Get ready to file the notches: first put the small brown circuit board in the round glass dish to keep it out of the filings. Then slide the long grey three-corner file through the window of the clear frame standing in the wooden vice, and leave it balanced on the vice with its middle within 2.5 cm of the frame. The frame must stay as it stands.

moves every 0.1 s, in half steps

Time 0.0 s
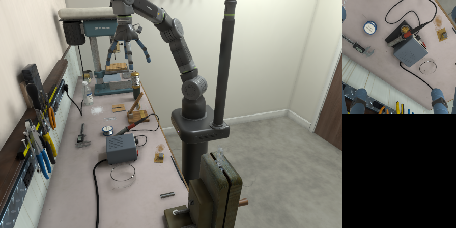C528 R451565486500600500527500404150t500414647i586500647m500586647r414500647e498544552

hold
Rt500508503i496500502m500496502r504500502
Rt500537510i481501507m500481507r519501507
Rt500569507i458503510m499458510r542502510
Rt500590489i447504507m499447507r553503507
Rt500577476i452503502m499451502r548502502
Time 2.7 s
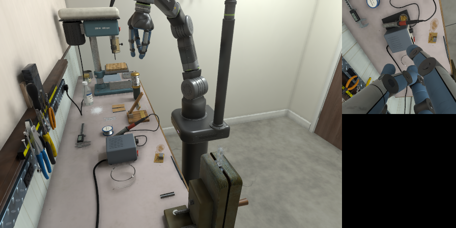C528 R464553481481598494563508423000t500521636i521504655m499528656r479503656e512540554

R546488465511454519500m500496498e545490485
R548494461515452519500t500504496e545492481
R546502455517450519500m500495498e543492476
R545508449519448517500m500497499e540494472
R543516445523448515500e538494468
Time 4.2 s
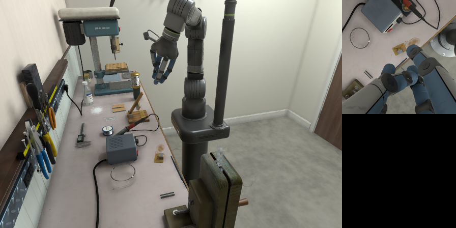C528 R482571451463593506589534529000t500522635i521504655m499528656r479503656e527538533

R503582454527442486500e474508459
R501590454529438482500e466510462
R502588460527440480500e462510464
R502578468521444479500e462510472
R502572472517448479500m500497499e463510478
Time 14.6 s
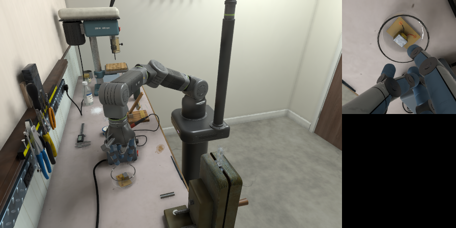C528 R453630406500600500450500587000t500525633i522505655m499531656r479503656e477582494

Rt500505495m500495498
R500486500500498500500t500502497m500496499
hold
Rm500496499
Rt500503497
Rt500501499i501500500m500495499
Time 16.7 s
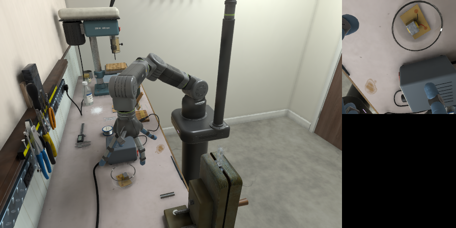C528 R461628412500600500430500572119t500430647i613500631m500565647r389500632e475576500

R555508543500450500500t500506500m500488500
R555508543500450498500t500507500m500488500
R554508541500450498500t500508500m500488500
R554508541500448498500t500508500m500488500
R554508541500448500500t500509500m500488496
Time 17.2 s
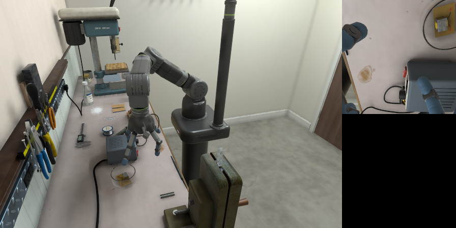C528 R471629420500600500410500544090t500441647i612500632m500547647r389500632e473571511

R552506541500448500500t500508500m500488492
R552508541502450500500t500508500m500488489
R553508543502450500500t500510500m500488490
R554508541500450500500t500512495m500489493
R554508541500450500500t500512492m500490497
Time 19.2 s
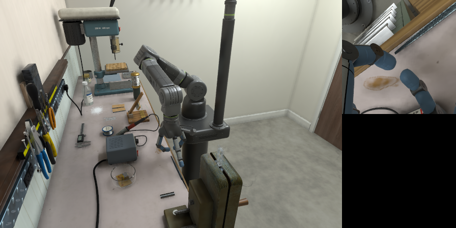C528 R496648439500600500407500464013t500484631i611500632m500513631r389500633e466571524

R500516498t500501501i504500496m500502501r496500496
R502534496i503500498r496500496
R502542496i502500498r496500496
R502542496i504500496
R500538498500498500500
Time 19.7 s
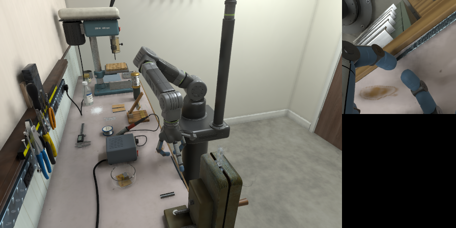C528 R496654438500600500407500464014t500485633i612500631m500515632r390500633e465573523

R500536498
R500526500
Rr496500496
hold
Rr496500497
Rr496500496
Rr495500496
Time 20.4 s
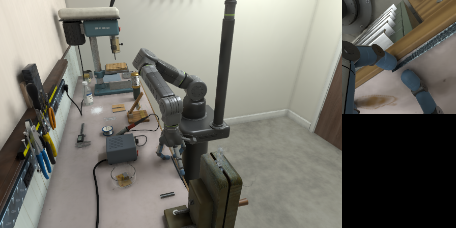C528 R496658438500600500407500463014t500485633i614500629m500515632r389500633e465574521

Rt500503500m500498500r495500495
Rt500505500m500496500r496500496
hold
Rt500499500m500496500
Rt500499500m500495500
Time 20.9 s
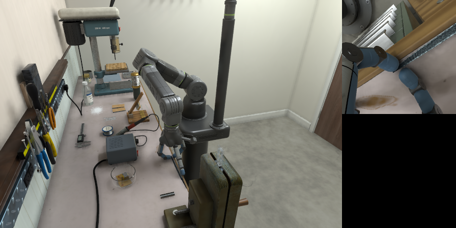C528 R497658438500600500407500463007t500488633i614500629m500511632r389500632e465574521

Rr496500497
Rm500495500
Rm499500500
Rt500502499i498500502m500498498r500500499
Rt500504498i495500504m500497497r505500504
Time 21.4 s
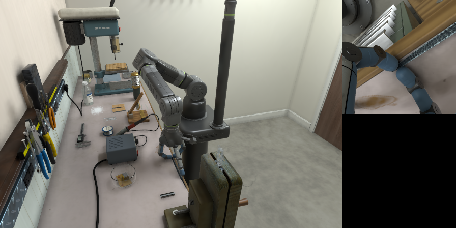C528 R496658438500600500407500463003t500487632i614500630m500506631r387500630e465574521

Ri494500505r506500505
Ri494500505m500497498r506500505
Rt500502499i494500505r506500505
Ri494500505r506500505
Ri494500505r506500505
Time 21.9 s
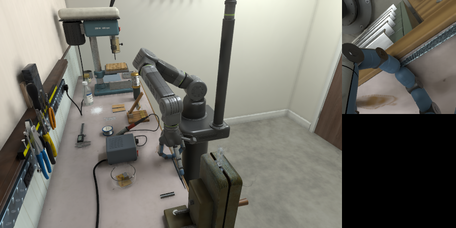C528 R496658438500600500407500463000t500490631i609500634m500505631r391500634e465574521

Ri493500505m500497498r506500505
hold
R500502500i497500503r504500503
R500492500r501500501
R500478500i500501500r500500499
R500464500i502500498r499500499
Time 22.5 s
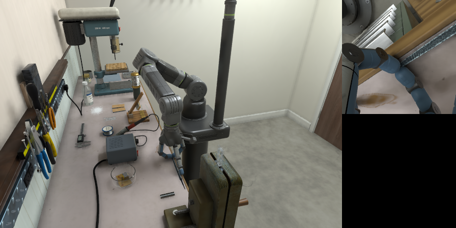C528 R496657438500600500407500463000t500490631i605500637m500505631r393500635e465574522

R500454500i504500496
R500442500i505500496r501500500
R500430500r501500501
R500422500
R500422500m501496498
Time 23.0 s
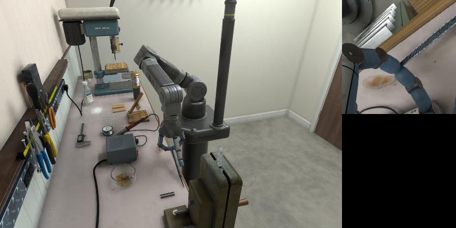C528 R496645438500600500407500464000t500490631i608500635m499505631r392500635e467570524

R500442500
R500466500r499500499
hold
R500494500
Rr501500500
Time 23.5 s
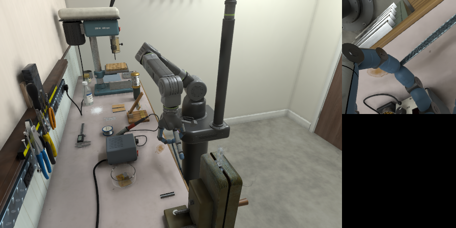C528 R496638438500600500407500463000t500490631i608500635m499505631r391500634e468568525

hold
Ri504500496m501496497
Ri494500505r499500500
Ri495500504
Ri490500507
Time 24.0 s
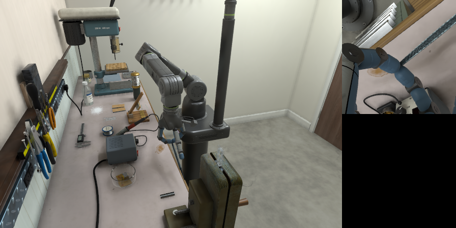C528 R496638438500600500407500463000t500490631i605500637m499505631r391500634e468568525

Ri490500506
Ri493500505
Ri495500503
Ri494500503
Ri496500502
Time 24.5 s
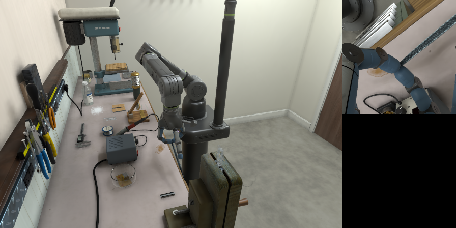C528 R496638438500600500407500463000t500490631i594500644m499505631r392500635e468568525

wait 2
Ri504500497
Ri500500499
Ri499500500
Ri495500502
Ri494500502
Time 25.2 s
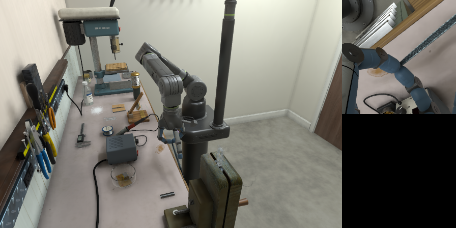C528 R496638438500600500407500463000t500490631i591500645m499505631r392500635e468568525

hold
Ri495500501
hold
hold
R500470500500512496500
R500440500498522494500
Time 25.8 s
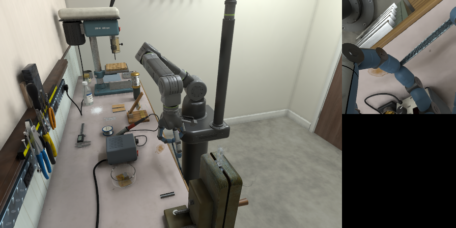C528 R496636438501600500406501466000t500490631i584500647m499505631r392500635e468568525

R500404500497534490500
R498382500497542488500
R500368500495546488500
R502366500495548486500
R514374493493550486500
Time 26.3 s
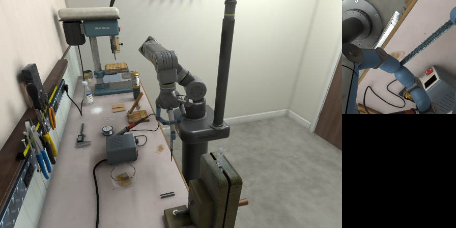C528 R497613438508600496401507493000t500490631i584500647m499505631r392500635e473562529

R525388487493550486500
R547410475493550488500
R564432464491550488500
R585456451491550490500e540476472
R601472442489550491500e534484460
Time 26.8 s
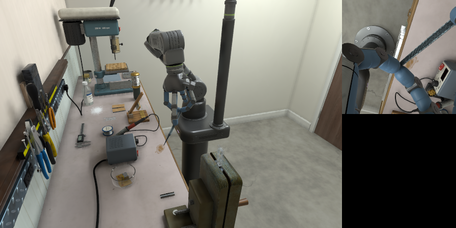C528 R507598431512598487405515526000t500490631i584500647m499505631r392500635e480556528

R613484435489548491500
R618490431487548491500
R620494431487550491500
R622494431486550493500
R624494431486550493500
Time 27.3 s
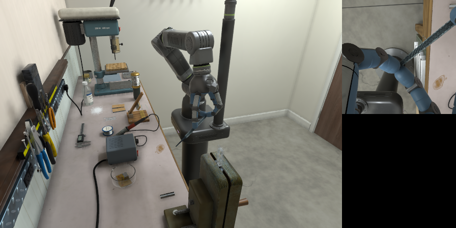C528 R530596418512596476419523554000t500490631i584500647m499505631r392500635e490552518

R622494431486550495500
R622494431486550495500
R622494431484550495500
R624492431484550497500
R624492429484550497500
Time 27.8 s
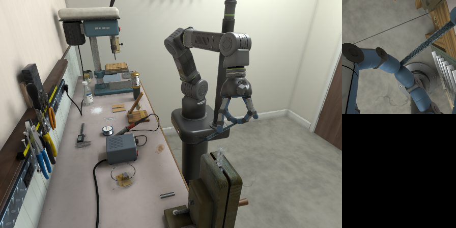C528 R553595404504593465441531575000t500490631i584500647m499505631r392500635e505550507

R620494427484550499500
R614498421484548501500
R603504412486540501500
R591510403488532501500
R572518400492520500500
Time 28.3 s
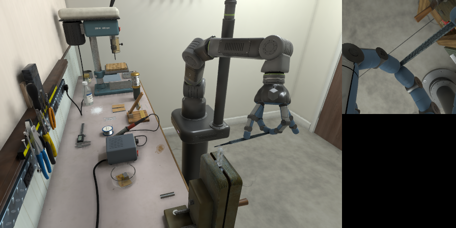C528 R572595387493590457464538585000t500490631i584500647m499505631r392500635e525558490

R553520405
R532518430
R516512459
hold
hold
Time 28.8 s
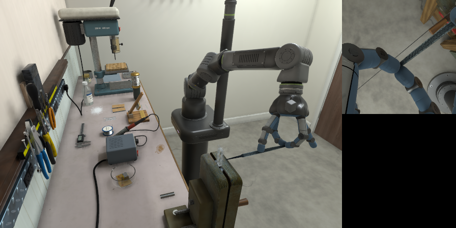C528 R578598376492590456467539586000t500490631i584500647m499505631r392500635e539571479

hold
hold
R486504495500496504500
R469510490500494508500
R451510485501492510500
R439510481
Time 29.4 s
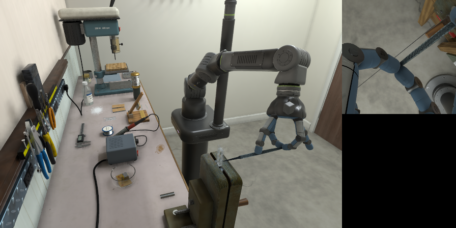C528 R574599375490589456463538585000t500490631i584500647m499505631r392500635e538571479

R429504480
R421502478
R417502477
R417502477
R425502480
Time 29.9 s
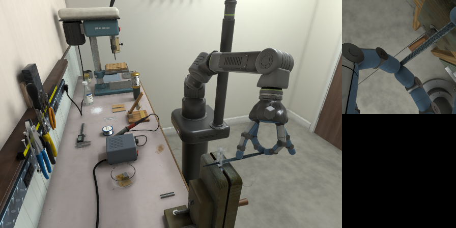C528 R560600371490589456462537585000t500490631i584500647m499505631r392500635e530571478

R439504483
R461508490
R478510493
R492510498
hold
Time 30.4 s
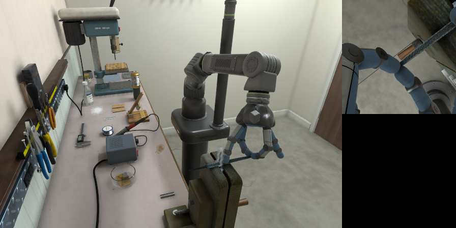C528 R551601369490589456462537585000t500490631i584500647m499505631r392500635e526571478

hold
R500500500
hold
hold
Rt500489502i494500501m500506506
Rt500488501m500508501
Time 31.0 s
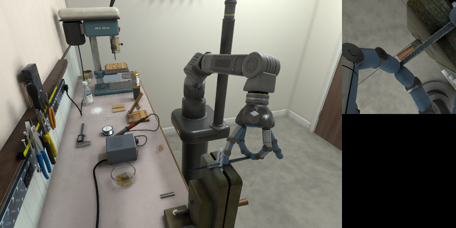C528 R551601369489589456462537585001t500488632i582500647m499505632r392500635e526571478

Rt500486504i494500501m500510505
Rt500483505i494500500m500514507
Rt500485506i494500500m500514507
Ri495500500m501514506
Ri494500500m501515505
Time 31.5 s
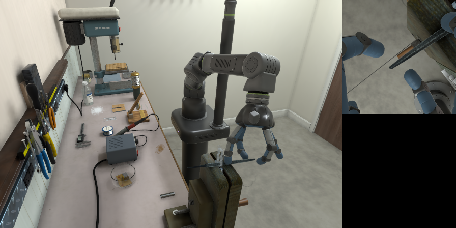C528 R551601369489589456462537585043t500465639i573500648m500524641r392500635e526571478

Ri494500500m500513505
Ri494500500m500510503
Rt500500501i494500499
Rt500498502i495500499
Rt500496504
